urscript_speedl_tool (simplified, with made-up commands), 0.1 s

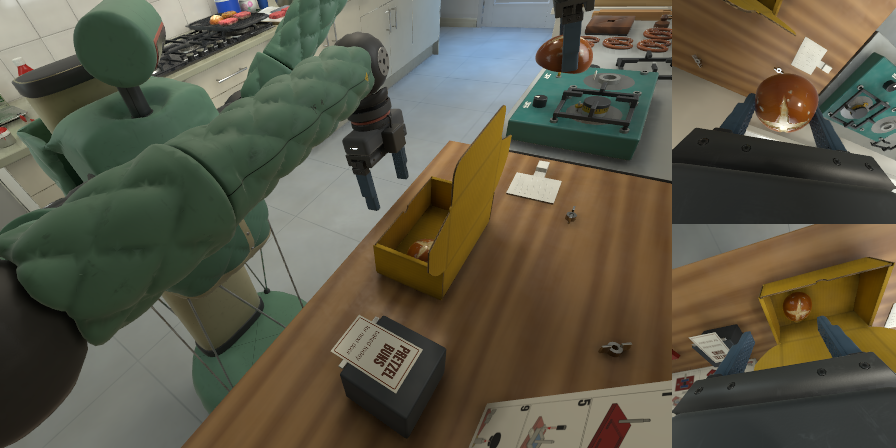R 34 390 522, 14 98 -10, 60 0 80, 88. L 346 245 631, 16 98 -6, 35 -1 94, 73. Base. Camera 1402, -10 66 75, 99 15 0

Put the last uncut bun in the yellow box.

right: speedl(in_tool([-0.002, 0.006, 0.002, 0.00, 0.00, 0.00]), a=5)
right: rq_move(50)
left: speedl(in_tool([-0.004, 0.006, 0.004, 0.00, 0.02, 0.00]), a=5)
left: rq_move(88)
set_base([-0.140, 0.035, -0.15])
